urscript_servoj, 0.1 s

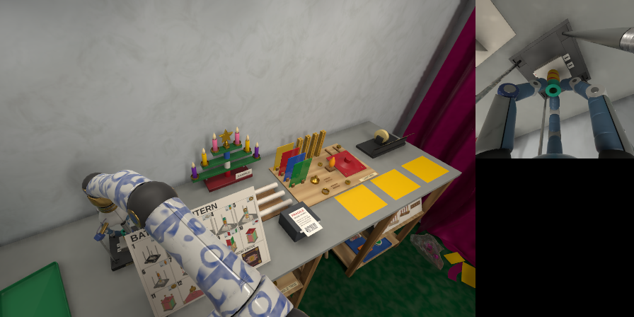R joints -23 67 6 53 -8 59 0, 633 269 105, 4 0 -100, 87 49 4, 24, tips 0 -22 146, 16 9 146, -17 9 145. Torso joints 581. Base. Camera 17 114 858, 68 -34 -65, -45 -89 0
servoj([-0.3988, 1.1667, 0.1088, 0.9212, -0.1398, 1.0221, 0.0000])
rq_move(211)
set_thumb([0.000, -0.022, 0.146])
set_index([0.016, 0.009, 0.146])
set_middle([-0.017, 0.009, 0.145])
set_torso([0.581])
set_base([0.000, 0.000, 0.0000])

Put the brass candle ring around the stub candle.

servoj([-0.3970, 1.0882, 0.1135, 0.9168, -0.1340, 1.1058, -0.0046])
rq_move(189)
set_thumb([0.000, -0.029, 0.146])
set_index([0.024, 0.014, 0.146])
set_middle([-0.024, 0.014, 0.145])
set_base([0.000, 0.000, -0.0001])
